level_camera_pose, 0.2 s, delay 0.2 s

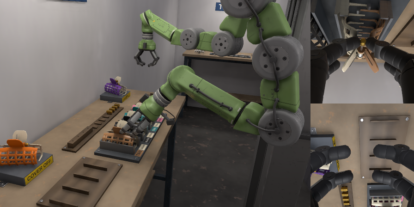R -36 301 1395, 0 100 0, 97 0 -26, 26, tips 18 -21 131, 18 21 131, -18 20 130, -18 -20 130. L -68 393 792, -63 77 12, -19 -1 -98, 5, tips 18 11 147, 18 -10 147, -18 -40 147, -18 41 147. Base. Camera 1333, 2 35 94, 100 -4 0
R491575599500600500597500474026t500500500i500500500m500500500r500500500 L483598448437577512481499402005t500500500i500500500m500500500r500500500 B500500500

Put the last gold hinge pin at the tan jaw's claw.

Rr500501500 L482599448437577512481499402000t501494497i500500501
